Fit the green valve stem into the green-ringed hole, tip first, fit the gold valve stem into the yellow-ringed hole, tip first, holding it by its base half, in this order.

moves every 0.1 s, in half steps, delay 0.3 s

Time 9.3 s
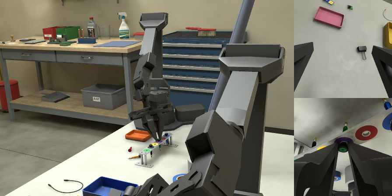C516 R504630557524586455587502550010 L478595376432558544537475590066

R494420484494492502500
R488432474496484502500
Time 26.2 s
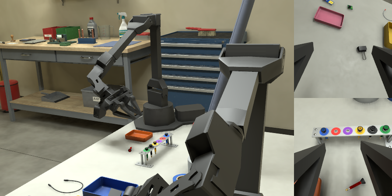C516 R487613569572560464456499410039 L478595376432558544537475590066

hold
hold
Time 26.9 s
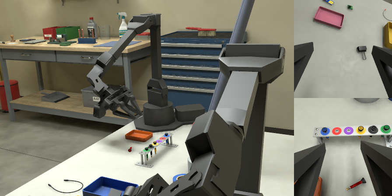C516 R487613569572560464456499410039 L478595376432558544537475590066

done
